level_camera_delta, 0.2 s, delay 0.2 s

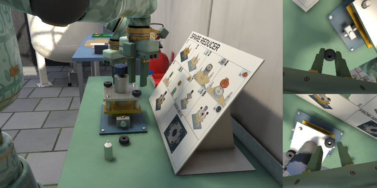R -7 219 633, -1 100 -1, 73 0 -69, 35. L -77 282 807, 1 100 0, -67 1 -74, 25. Base. Camera 1225, 1 38 92, 100 -2 0

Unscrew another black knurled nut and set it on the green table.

R501499500501500499500 L478526534500598500475 B500500500
